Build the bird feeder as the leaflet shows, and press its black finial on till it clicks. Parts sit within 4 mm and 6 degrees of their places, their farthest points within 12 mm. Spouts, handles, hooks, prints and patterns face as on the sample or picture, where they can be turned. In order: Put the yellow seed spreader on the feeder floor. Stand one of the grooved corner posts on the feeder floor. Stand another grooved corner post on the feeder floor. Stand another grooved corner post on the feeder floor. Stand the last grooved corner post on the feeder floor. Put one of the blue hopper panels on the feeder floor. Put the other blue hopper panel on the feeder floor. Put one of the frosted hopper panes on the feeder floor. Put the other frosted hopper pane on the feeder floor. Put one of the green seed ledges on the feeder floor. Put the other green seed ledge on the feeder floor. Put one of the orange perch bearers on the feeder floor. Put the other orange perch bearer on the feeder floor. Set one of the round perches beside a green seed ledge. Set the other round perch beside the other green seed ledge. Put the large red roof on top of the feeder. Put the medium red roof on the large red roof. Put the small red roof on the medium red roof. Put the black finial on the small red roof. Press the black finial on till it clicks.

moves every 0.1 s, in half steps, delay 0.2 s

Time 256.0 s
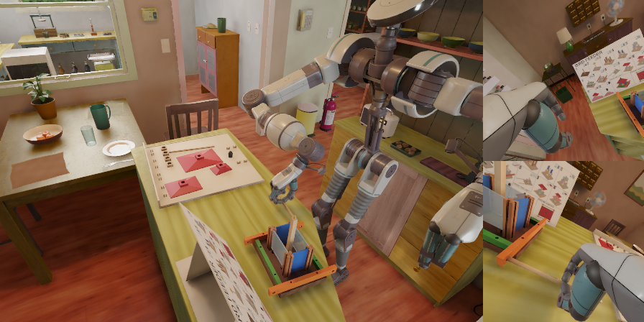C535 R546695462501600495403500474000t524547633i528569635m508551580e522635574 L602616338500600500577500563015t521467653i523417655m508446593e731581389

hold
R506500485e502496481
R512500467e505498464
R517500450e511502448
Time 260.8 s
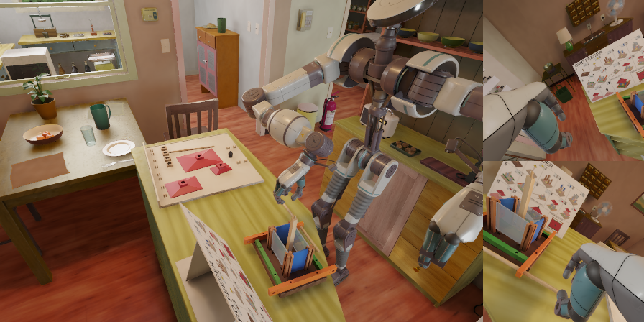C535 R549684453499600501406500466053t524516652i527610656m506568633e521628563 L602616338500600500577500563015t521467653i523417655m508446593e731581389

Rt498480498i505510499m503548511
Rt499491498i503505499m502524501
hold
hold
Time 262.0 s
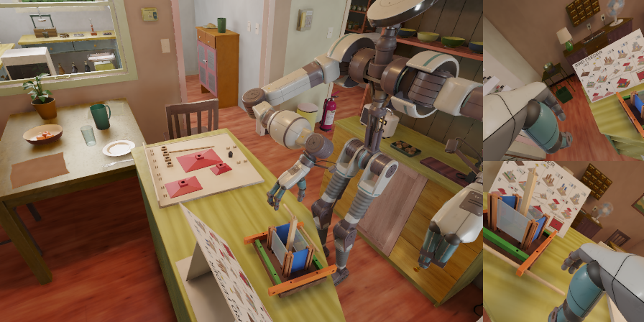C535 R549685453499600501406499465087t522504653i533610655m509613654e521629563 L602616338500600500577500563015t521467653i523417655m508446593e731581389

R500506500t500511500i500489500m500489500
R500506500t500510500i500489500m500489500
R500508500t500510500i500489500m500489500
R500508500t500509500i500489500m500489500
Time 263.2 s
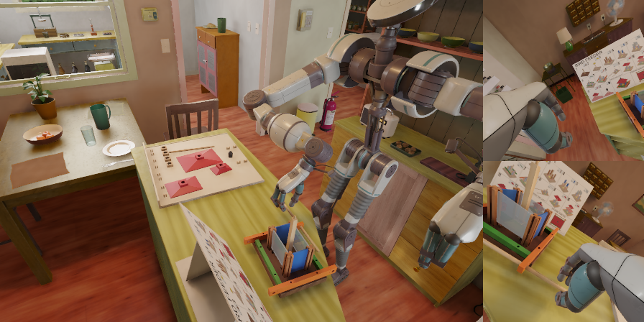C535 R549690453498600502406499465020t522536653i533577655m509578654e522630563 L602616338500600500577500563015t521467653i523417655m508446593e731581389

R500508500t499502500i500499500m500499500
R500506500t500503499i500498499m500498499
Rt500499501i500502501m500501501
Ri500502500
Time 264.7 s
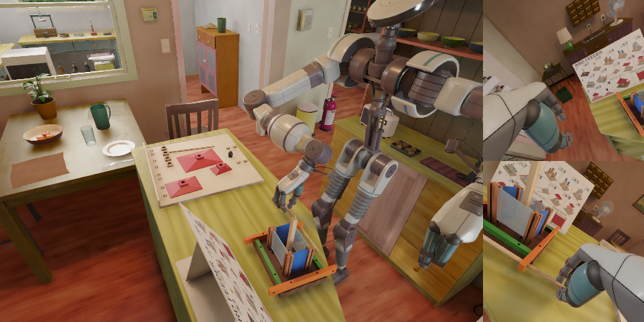C535 R549691453498600502406499465006t522544653i534570655m509571655e522631563 L602616338500600500577500563015t521467653i523417655m508446593e731581389

Rt502519495i498494498m500492497
Rt502522493i498490497m499490496
hold
Ri498489496m499489495
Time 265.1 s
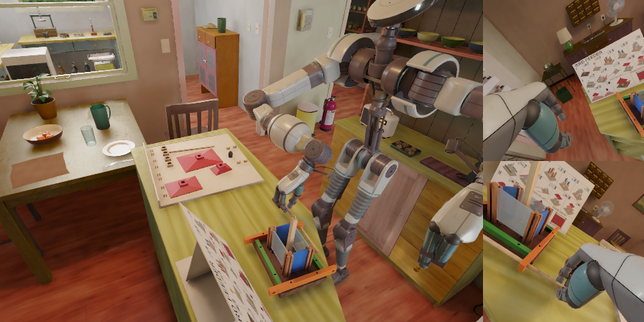C535 R549691453498600502406499465004t522546653i533571655m509571654e522631563 L602616338500600500577500563015t521467653i523417655m508446593e731581389

hold
hold
Rt503520493
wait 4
Rt502520492
hold
hold
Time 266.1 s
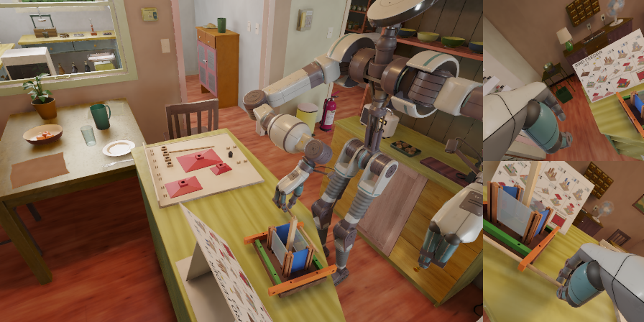C535 R549691453498600502406499465003t522546653i533570655m509570654e522631563 L602616338500600500577500563015t521467653i523417655m508446593e731581389

hold
R504502485498498499500
R508504469496498499500
R516504455496498499500
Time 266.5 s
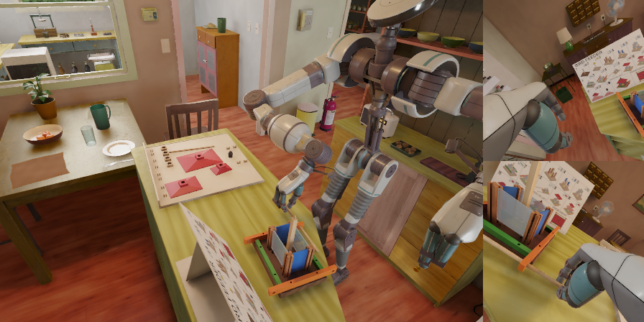C535 R550692451499600501407499464003t522546653i533570655m509570654e523631562 L602616338500600500577500563015t521467653i523417655m508446593e731581389

R519502447e514502451
R519500452e514498451
R515500464e513500462
R507500480
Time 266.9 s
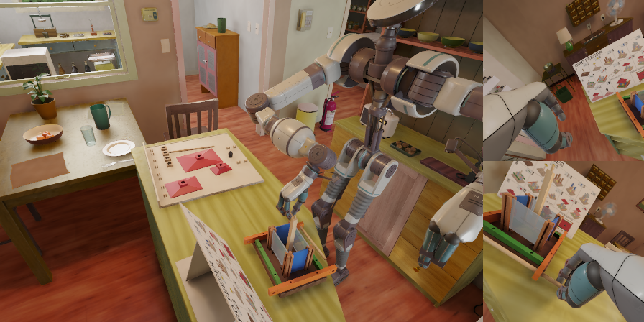C535 R553692441499600500407499463003t522546653i533570655m509570654e526632553 L602616337500600500577500563015t521467653i523417655m508446593e731581389

hold
hold
hold
R500500500
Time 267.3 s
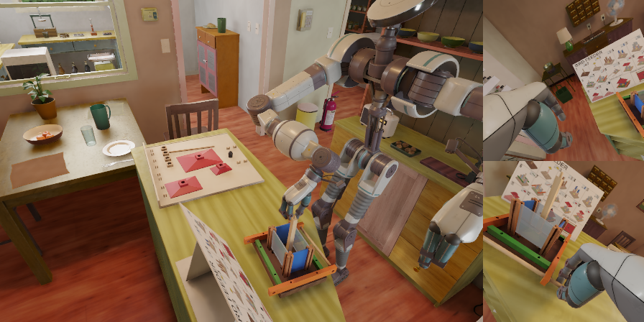C535 R554692439499600500407499463003t522546653i533570655m509570654e527632551 L602616338500600500577500563015t521467653i523417655m508446593e731581389

R501500498
R502500494500502500500
R504500491
R506500489500502500500
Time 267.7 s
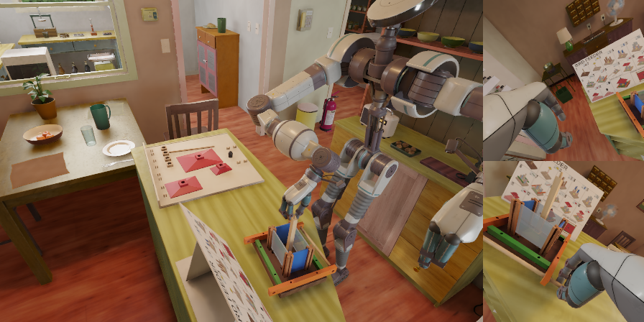C535 R554692438499600500407499464003t522546653i533570655m509570654e527632550 L602616338500600500577500563015t521467653i523417655m508446593e731581389

R504500488
R504500488
R504500491
R502500494
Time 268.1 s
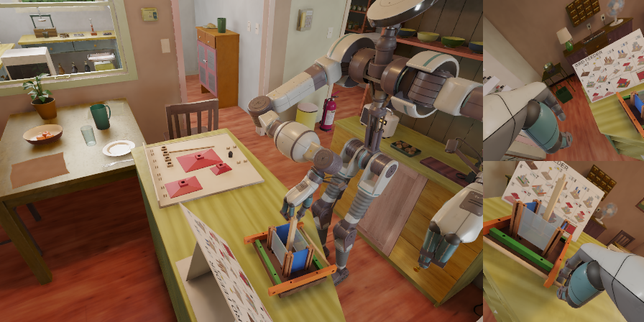C535 R555692436499600500407499464003t522546653i533570655m509570654e528633548 L602616338500600500577500563015t521467653i523417655m508446593e731581389

hold
hold
Rt502515495i499492498m499492497
Rt501505498i500497499m500497499
Rt500499500i500501500m500501500
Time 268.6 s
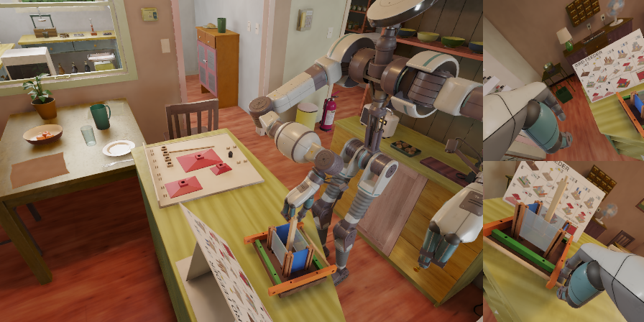C535 R556692435499600500407499465003t522546653i533570655m509570654e528633547 L602616338500600500577500563015t521467653i523417655m508446593e731581389

hold
Ri500501500m500501500
Rt500500499i500501500m500501500
Rt500498500i500504500m500503500
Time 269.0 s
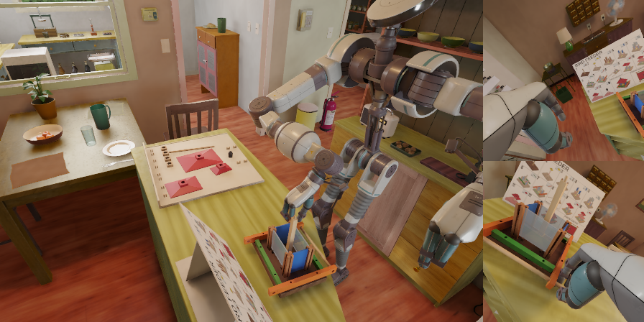C535 R556692435499600500406499465007t522544653i533571655m509571655e528633547 L602616338500600500577500563015t521467653i523417655m508446593e731581389

Rt500495500i500507500m500506500
Rm500505500
Ri500506500
R499500502
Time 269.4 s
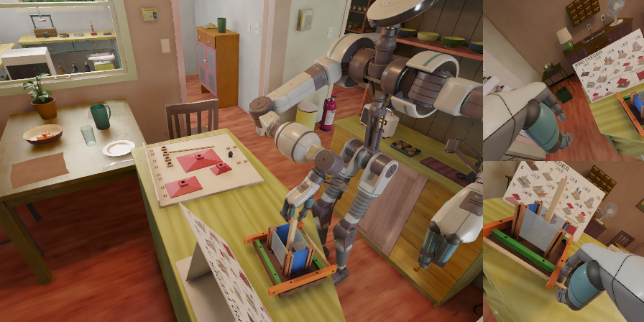C535 R556692435499600500407499465016t522540653i533576655m509576655e528633547 L602616338500600500577500563015t521467653i523417655m508446593e731581389

R494500511t500500501
R491500523i501500500m500499500
R485500536t500501500i500498500e484494535
R487500545i500497500e482492541
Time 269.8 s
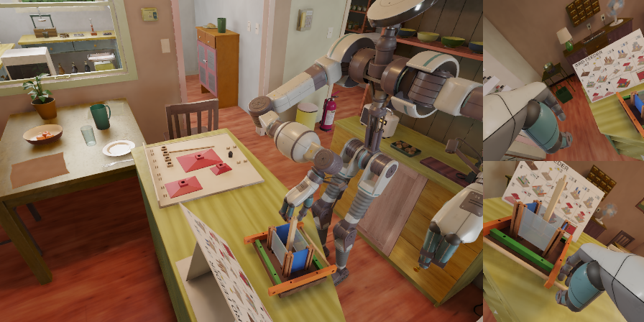C535 R555692438499600500406499465019t522539654i533580655m509577655e527633550 L602616337500600500577500563015t521467653i523417655m508446593e731581389

R495500541
R509502532
R518502519
R520500510
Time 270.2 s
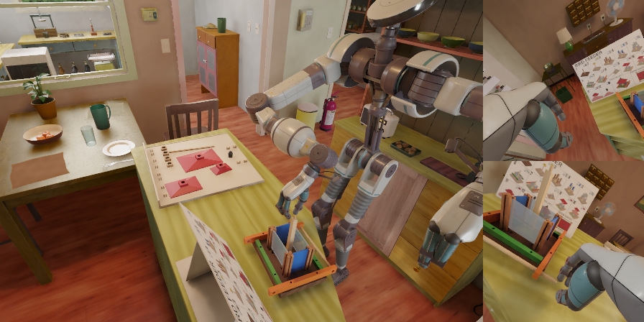C535 R554692446499600499407499464016t522540653i533577655m509576655e525633557 L602616338500600500577500563015t521467653i523417655m508446593e731581389

R514500505
hold
hold
hold
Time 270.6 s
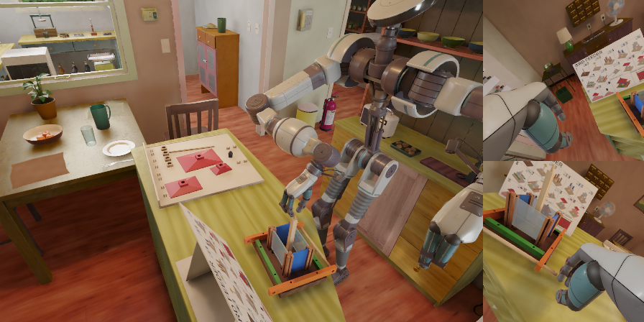C535 R557692448499600499407499464016t522540653i533577655m509576655e525634557 L602616337500600500577500563015t521467653i523417655m508446593e731581389

R500500497
R502500494
R504500491
R506500489
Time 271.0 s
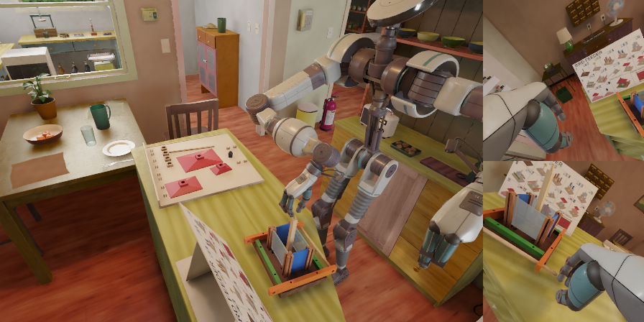C535 R557692447499600500407499465016t522540653i533577655m509576655e525634557 L602616338500600500577500563015t521467653i523417655m508446593e731581389

R506500489
R506500489
R504500488
R503500490e501494488
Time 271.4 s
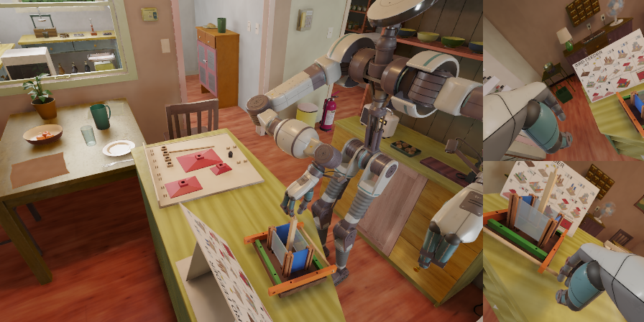C535 R558692445499600500407499464016t522540653i533577655m509576655e526634554 L602616338500600500577500563015t521467653i523417655m508446593e731581389

R503500490
R504500488
R504500491
hold
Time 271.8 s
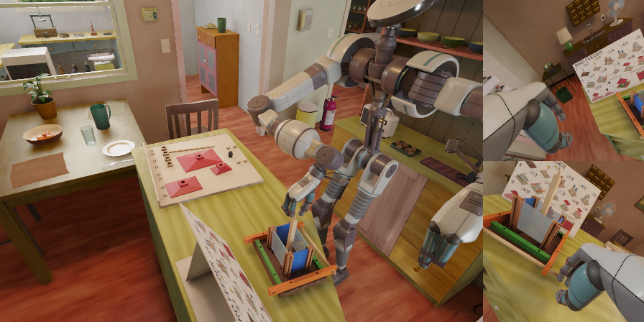C535 R559692442499600500407499465016t522540653i533577655m509576655e527634552 L602616338500600500577500563015t521467653i523417655m508446593e731581389

R501500498
hold
R500500500
R498500503
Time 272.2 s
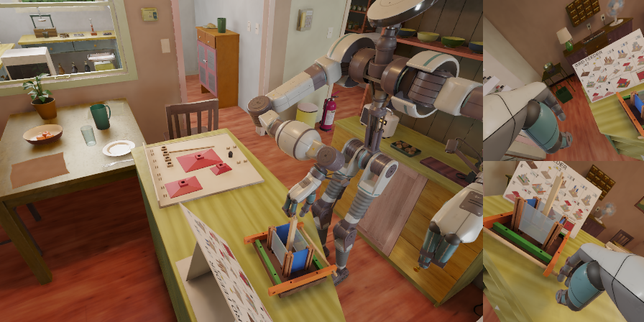C535 R559692442499600500407499465016t522540653i533577655m509576655e527634551 L602616338500600500577500563015t521467653i523417655m508446593e731581389

R498500506
hold
hold
hold
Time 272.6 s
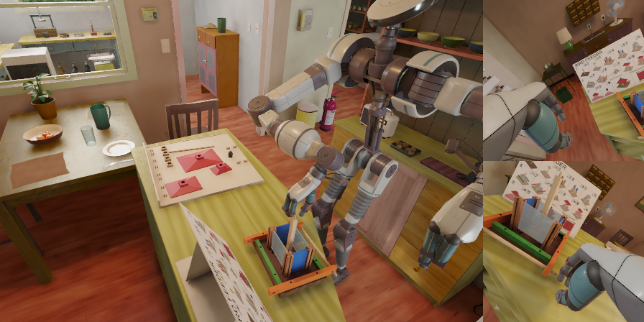C535 R559692442499600500407499465016t522540653i533577655m509576655e527634552 L602616338500600500577500563015t521467653i523417655m508446593e731581389

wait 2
Rt499497501i500504501m500499499
Rt499484503i498519504m498488488
Rt500469503i496533503m498477466
Rt501456499i493543498m499479449
Rt501465497i490533495m501494456
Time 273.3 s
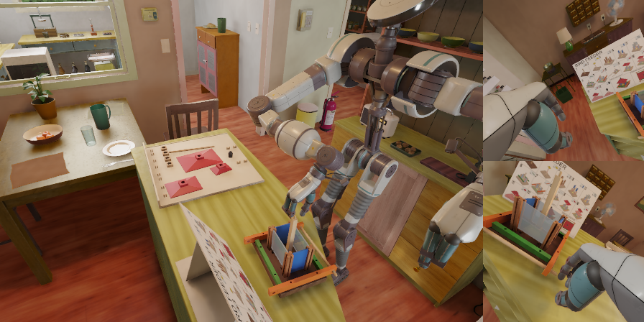C535 R559692443499600500407499465041t521518657i531602659m507557631e527634552 L602616338500600500577500563015t521467653i523417655m508446593e731581389

Rt500476495i493520495m501501474
Ri496507497m501501490
Rm500499496
Ri499501500
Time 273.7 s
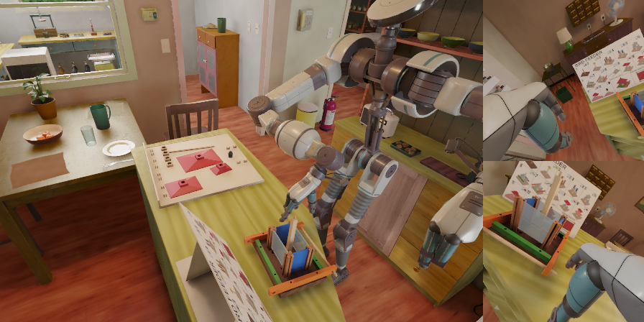C535 R559692442499600500407499465083t522489652i523628653m508555595e527634552 L602616338500600500577500563015t521467653i523417655m508446593e731581389

Rt500499500m500500499
hold
R495496504500502500500t500509502i499490502
R489488512500504500500t500513502i499486502
R475486527500510500500t500515501i500485501
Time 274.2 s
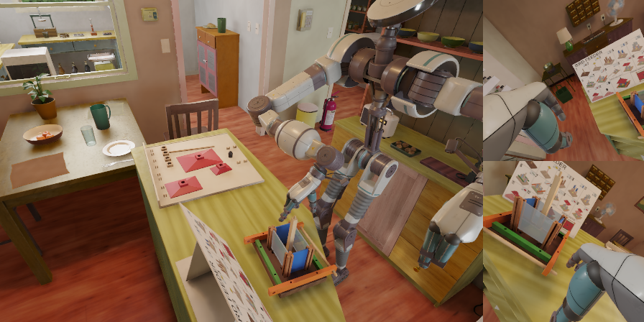C535 R558691443499600500406499465078t521491653i521624654m508554593e527634552 L602616337500600500577500563015t521467653i523417655m508446593e731581389

R456494549500518500500t500511500i500488500e483496542
R439500569500526500500t500510500i500490500e480498560
R430500578500530500500t500510500i500490496e482502568
R426500580500530500500t500509497i501489491e485502571
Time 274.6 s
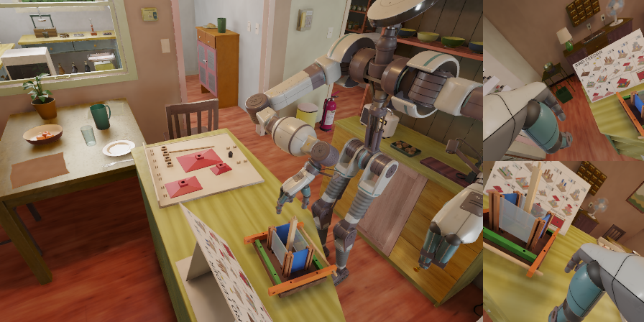C535 R550690453499600499403499477057t521504653i521609655m508554593e524633561 L602616337500600500577500563015t521467653i523417655m508446593e731581389

R428502581503530500500t501510490i502490485e485500571
R429500579503530500500t502510485i503491485e489498569
R429500579502532501500t502509483i502491490e492498568
R429500579502532501500t502507489i502491496e492496568
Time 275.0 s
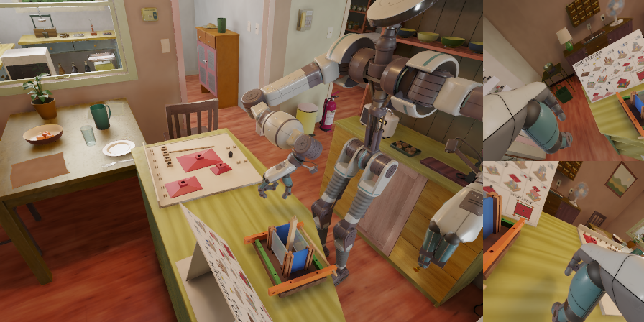C535 R532690472499600500400499503033t523520642i524593638m508554593e521633577 L602616338500600500577500563015t521467653i523417655m508446593e731581389

R429500579501530498500t500507494i501490499e494496568
R427500578501530498500t500509498i501490499e497494568
R426500580502530501500t500509499i501495499e498492563
R428502581502530501500i500495500e499492562
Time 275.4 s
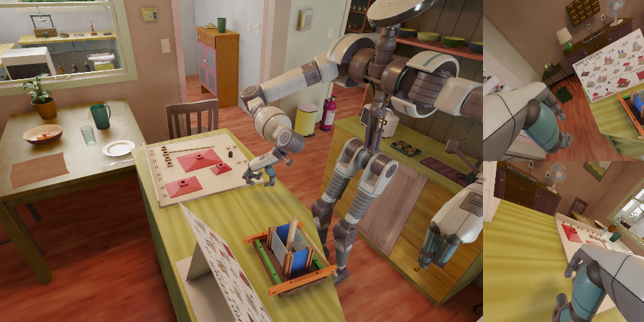C535 R519690488500600499403500523020t524528633i526582635m508554593e520632593 L602616338499600500577500563015t521467653i523417655m508446593e731581389

R429500579502530501500t500506500i500497500e500492560
R427496578502530501500t500501500i500499500e503488557
R429500579502532501500t500499499i500497499m500500499e504488555
R429502579500532500500t500499500i500499500m500501500e505488554
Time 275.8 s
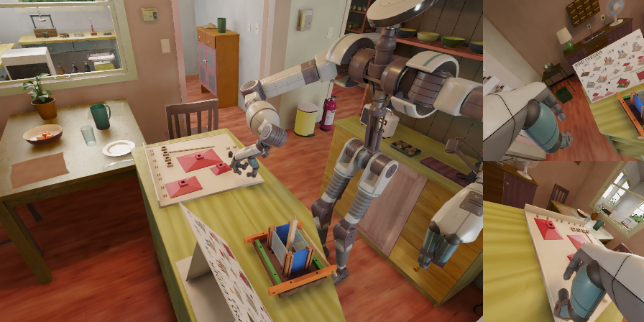C535 R501689508499600500412499547010t524536633i526578635m508554593e520630606 L602616338499600500577500563015t521467653i523417655m508446593e731581389

R429500579500530500500t500503500m500501500e505488551
R429500579502530501500m500500501e505488546
R429500579503530500500t500501500e506488542
R427498578502530501500t500501499i500497499m500500499e506488539
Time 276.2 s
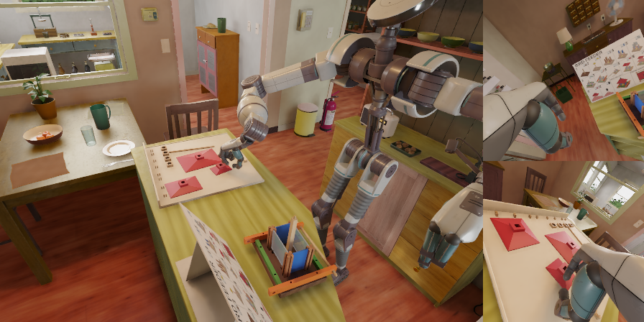C535 R488690523499600500423499564008t524537633i526577635m508555593e521628618 L602616338500600500577500563015t521467653i523417655m508446593e731581389

R427498578500530500500t500502500i500501500m500500499e505488536
R428502581500530500500t500501500i500499500e505488534
R428498581502530501500t500502501i500502501m500500501e504488528
R429500579502530501500e505488524
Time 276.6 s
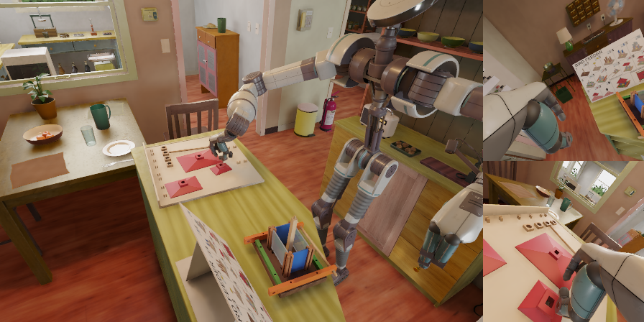C535 R470689543500600501442499582007t524538633i526576635m508555592e522625626 L602616338500600500577500563015t521467653i523417655m508446593e731581389

R429500579502530501500i500501500e503490520
R429498579502530501500e501490516
R429502579500530500500e500492510
R431506573500528500500e499492504
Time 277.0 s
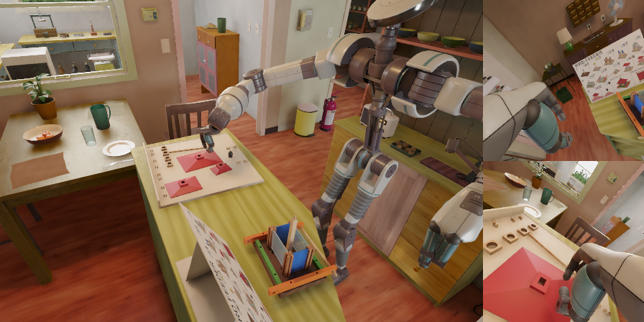C535 R457689558500600501460499592006t524540633i527577635m508555593e523623630 L602616338500600500577500563015t521467653i523417655m508446593e731581389

R441518566502526501500
R458534546502518501500
R479538522500508503500
R495530504
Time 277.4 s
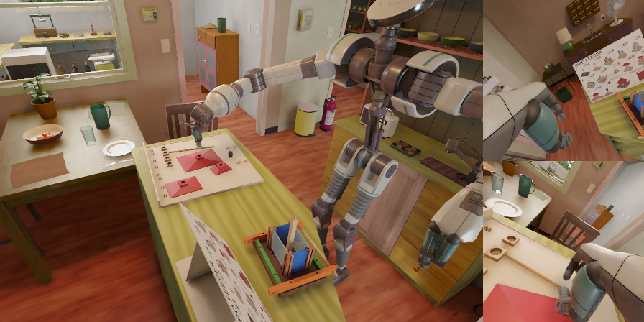C535 R443694573501600501479499598006t524540633i527577635m508555593e523623630 L602616338500600500577500563015t521467653i523417655m508446593e731581389

R502516497
hold
hold
hold
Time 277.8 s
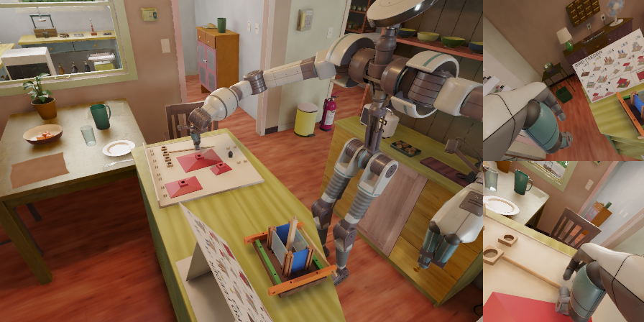C535 R443697573500600501479499598006t524540633i527577635m508555593e523625629 L602616338500600500577500563015t521467653i523417655m508446593e731581389

R500504500
R500506500
R500510500
R500510500
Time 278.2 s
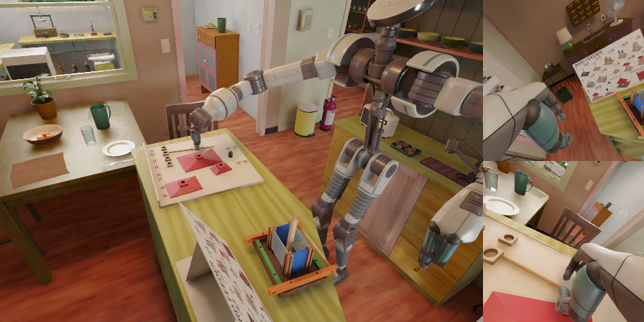C535 R443698573500600501478499598006t524540633i527577635m508555593e523625629 L602616338500600500577500563015t521467653i523417655m508446593e731581389

R502508501
R500504503
R498504506
R498502509
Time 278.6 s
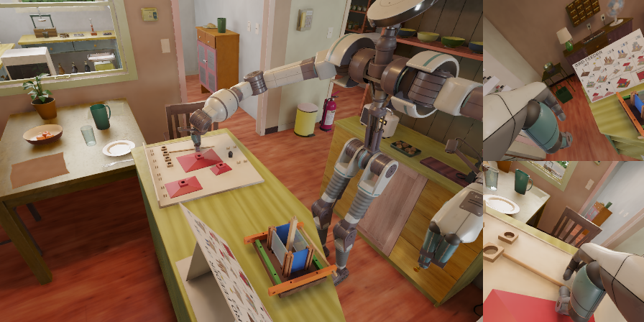C535 R443699573500600501478499598006t524540633i527577635m508555593e524626629 L602616338500600500577500563015t521467653i523417655m508446593e731581389

R497502510
R497500510
R497502510
R497502510
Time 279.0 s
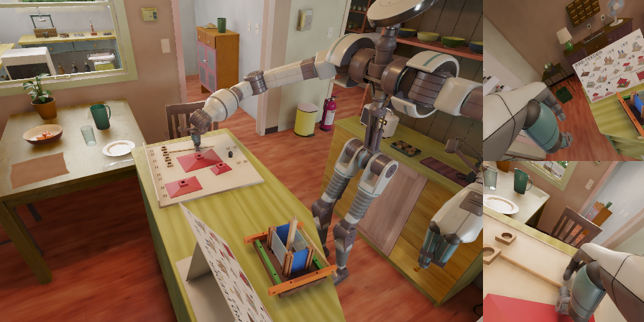C535 R443700575500600501478499598006t524540633i527577635m508555593e524625630 L602616338500600500577500563015t521467653i523417655m508446593e731581389

R498502509
R498504506
R499508504
R500500500
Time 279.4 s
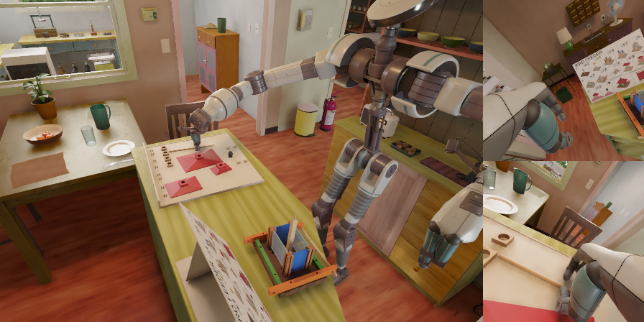C535 R442700577500600501478499598006t524540633i527577635m508555593e524625631 L602616338500600500577500563015t521467653i523417655m508446593e731581389

hold
R499500502
hold
hold
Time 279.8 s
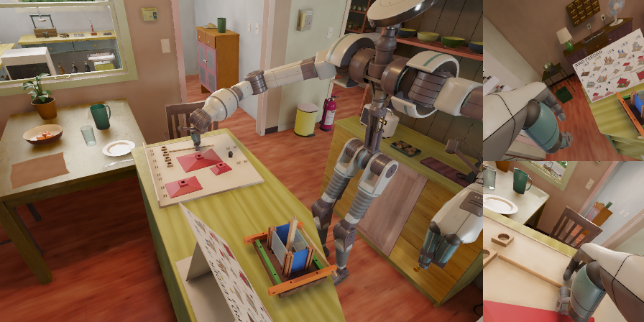C535 R442700577500600501478499598006t524540633i527577635m508555593e524626631 L602616338500600500577500563015t521467653i523417655m508446593e731581389

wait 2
R500502500t500504500i500496500
Rt500505500i500495500
Rt500499500
Ri501495500
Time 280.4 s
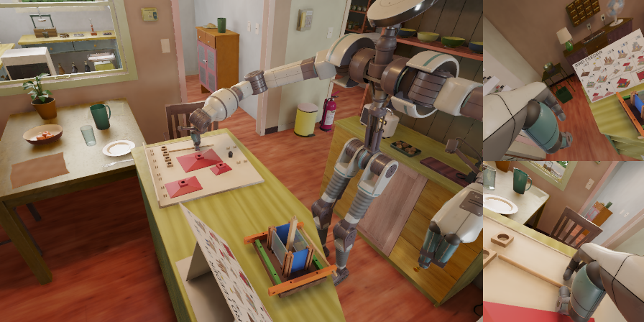C535 R442700577500600501478499598002t524542633i527574635m508555593e524626631 L602616338500600500577500563015t521467653i523417655m508446593e731581389

Rt500497500i501495500
Ri501495500
Ri500495500
Rt500503499i500499499m500500499
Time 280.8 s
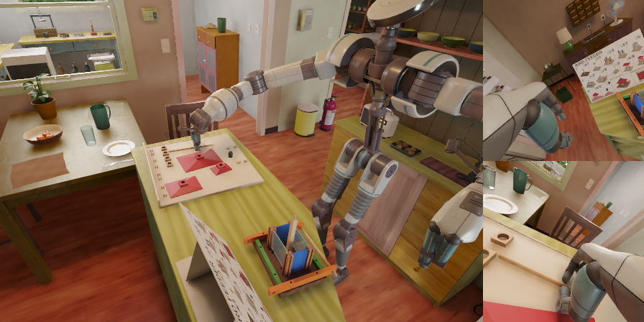C535 R442700577500600501478499598002t524540633i528569635m509555593e525626632 L602616338500600500577500563015t521467653i523417655m508446593e731581389

Rt500506498i500498498m500500497
R500498500t501509497i501496497m500499496
R500484500i501495498m500500496
R501466498m500500496
